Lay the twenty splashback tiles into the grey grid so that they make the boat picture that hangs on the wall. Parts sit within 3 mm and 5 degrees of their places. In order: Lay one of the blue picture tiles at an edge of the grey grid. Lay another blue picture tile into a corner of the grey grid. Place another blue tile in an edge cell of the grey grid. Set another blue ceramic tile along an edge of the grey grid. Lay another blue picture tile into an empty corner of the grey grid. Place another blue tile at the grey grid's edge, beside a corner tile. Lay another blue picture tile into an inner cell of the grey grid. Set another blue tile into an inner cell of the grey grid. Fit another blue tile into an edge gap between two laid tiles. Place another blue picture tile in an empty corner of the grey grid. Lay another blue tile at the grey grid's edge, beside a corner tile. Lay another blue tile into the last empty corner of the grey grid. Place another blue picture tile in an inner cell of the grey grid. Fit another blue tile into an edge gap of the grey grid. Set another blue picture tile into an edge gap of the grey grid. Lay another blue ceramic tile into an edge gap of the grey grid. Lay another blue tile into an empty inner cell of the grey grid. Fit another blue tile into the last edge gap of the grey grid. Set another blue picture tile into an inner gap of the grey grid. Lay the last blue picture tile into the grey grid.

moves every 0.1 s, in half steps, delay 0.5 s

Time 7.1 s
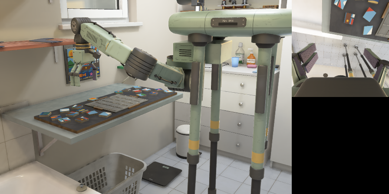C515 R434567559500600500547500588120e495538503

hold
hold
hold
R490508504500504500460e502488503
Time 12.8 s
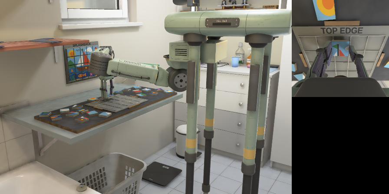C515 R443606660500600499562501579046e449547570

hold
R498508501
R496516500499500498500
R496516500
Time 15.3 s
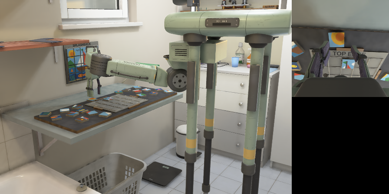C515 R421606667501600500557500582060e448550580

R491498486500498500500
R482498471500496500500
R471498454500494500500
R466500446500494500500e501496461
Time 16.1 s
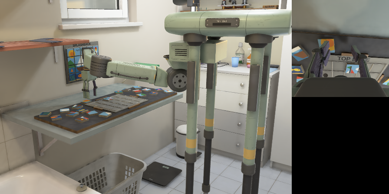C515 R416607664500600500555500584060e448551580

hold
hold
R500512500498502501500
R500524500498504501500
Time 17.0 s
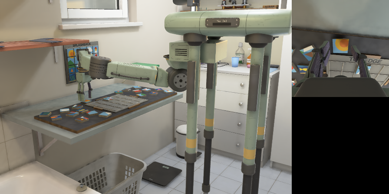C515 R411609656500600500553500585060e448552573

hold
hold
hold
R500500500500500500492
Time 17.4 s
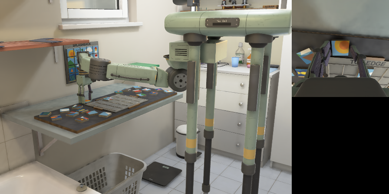C515 R411612656500600500554500584053e448554573

R500498500
R500486500
R500472500
R503464498500510500500
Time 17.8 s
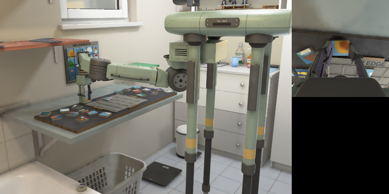C515 R411612656500600500554500584047e448554573

R507464493500526500500e505478492
R516474485500548500500e504484481
R524486478500566500500e503496472
R528496473499582498500e504506465
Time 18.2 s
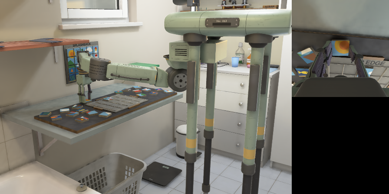C515 R411611656500600500554500584046e448553573

R531498471499592498500e504508465
R531500471499594498500e505508463
R531500471500596500500e506512461
R531500471500598500500e505514463
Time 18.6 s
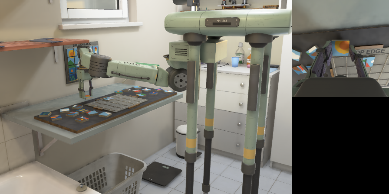C515 R414604654499600500572500569046e449550571

R531500471499592498500e506510465
R526504474499580498500
R520508480499564498500
R514512489500542500500
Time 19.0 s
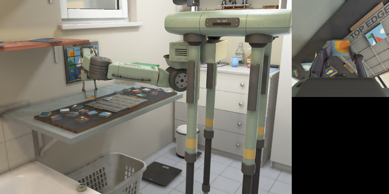C515 R420604648499600500599501511046e450551564

R507512493500524500500
hold
R502502499
R500500500500500500500
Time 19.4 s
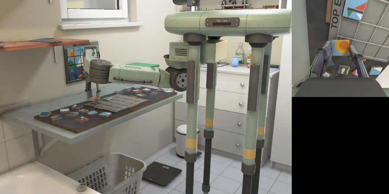C515 R426604642500600500588500452046e451554557

hold
R500500500
hold
R500508500
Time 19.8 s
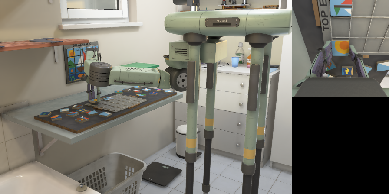C515 R427606641500600500579500439046e451556554

R499516498500502500500
R499518498
R500512500
R500508500
R500506500500500500513
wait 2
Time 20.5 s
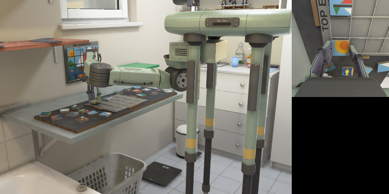C515 R427607641500600500579500439046e451557554

hold
hold
hold
R500498500e501488502
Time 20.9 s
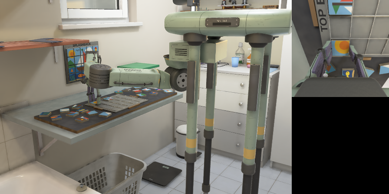C515 R427610641500600500579500438047e451559554

R500488500e501486502
R499478498500498500500
R490470488500492500500
R477472472500484500500
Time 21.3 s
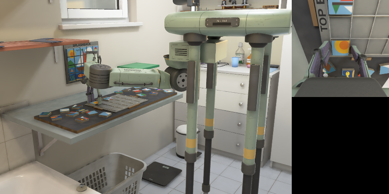C515 R427610641500600500579500438060e451559554

R460480447500468500500
R445494424500454500500e519490452
R431500406500444500500
R424500395500438500500
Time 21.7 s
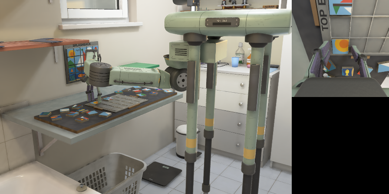C515 R427608641500600500579500439060e451556554

R424500395500436500500e522500453
R419500391500434500500e520494461
R420500392498436501500e517494470
R423502397498438501500e514498477
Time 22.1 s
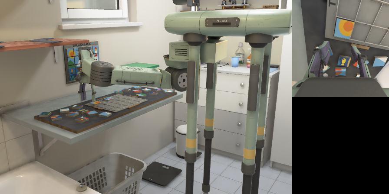C515 R420604631500600500590500456060e454555548

R433508410498446501500e508502486
R448512429500458500500e505508490
R466518453498472501500e503510493
R481518474498484501500e501506497
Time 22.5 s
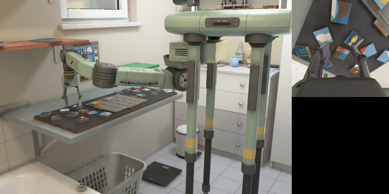C515 R402604606500600501600500506060e459554538

R493512493
hold
hold
hold
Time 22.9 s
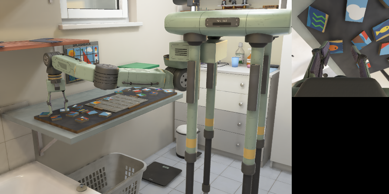C515 R391605590501600501593499538060e460555534

R498512501
R498522501501500502500
R500524500
R500514500500500500481
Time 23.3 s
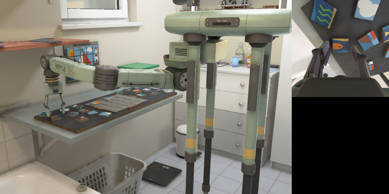C515 R388608587500600500590500544060e460556534

R501506502
hold
R500502500
hold
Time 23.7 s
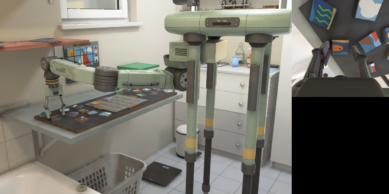C515 R388611587500600500590500544060e460557534

hold
hold
R500500500500500500492
R500498500
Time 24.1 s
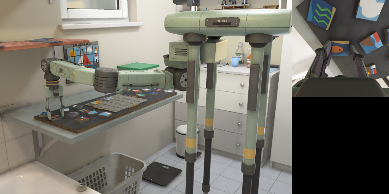C515 R388612587500600500590500544047e460558534

R500488500
R503474501500502500500
R511464507500512500500
R525462513500526500500e509480492
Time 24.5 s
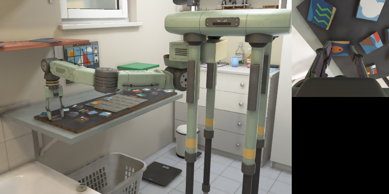C515 R388612587500600500590500544047e460558534

R548474524500546500500e512480485
R569486534500566500500
R583494542500582500500
R591496546499590498500e513506480
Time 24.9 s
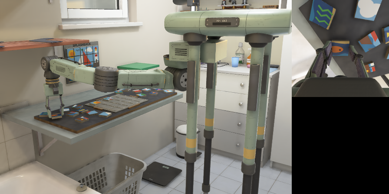C515 R388609587500600500590500544046e460557534

R597498548499596498500e511504484
R597498548499596498500e507508489
R599500551501598497500e503510493
R596500550501594497500e498508501
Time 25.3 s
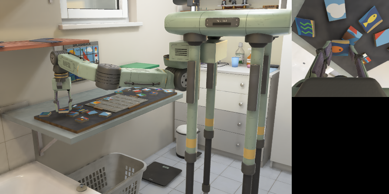C515 R399604593499600500600501507046e463554530

R596500550501594497500e494510506
R598500549499594498500e489516512
R599500551499598498500e484512520
R595500549502594499500e490482521
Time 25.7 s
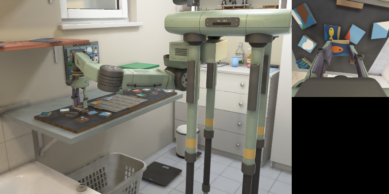C515 R419603603499600500582501443046e465555527

R598500549501596497500e487474525
R597502548499592498500e479488534
R583508545501582497500e475512535
R565512535501564497500e477518531
